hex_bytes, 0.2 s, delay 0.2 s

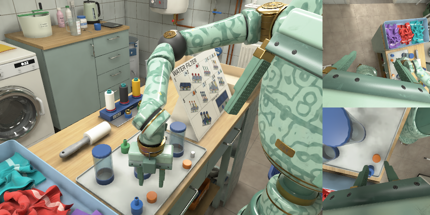R -13 516 469, 1 100 2, 100 0 -9, 44. L 129 155 210, -41 91 -11, -52 -13 84, 110. Base. Camera 598, 1 51 86, 100 -3 0

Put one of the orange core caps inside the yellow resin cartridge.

7FE7FF80F80080080098E800800800800800800000800800800
